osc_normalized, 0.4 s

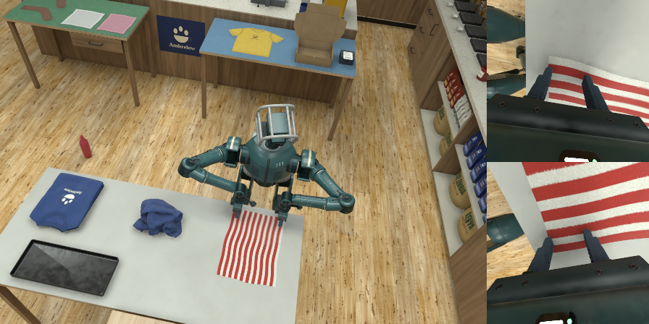R 295 -120 818, 0 1 -100, 100 -1 0, 52. L 296 128 820, 1 0 -100, 100 0 1, 52. Base. Camera 1494 -4 2618, -66 -6 -75, -18 98 7

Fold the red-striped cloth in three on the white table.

[0.001, 0.001, -0.033, 0.000, 0.000, 0.000, 0.05, -0.001, 0.001, -0.034, 0.000, 0.000, 0.000, 0.05, 0.000, 0.000, 0.000]
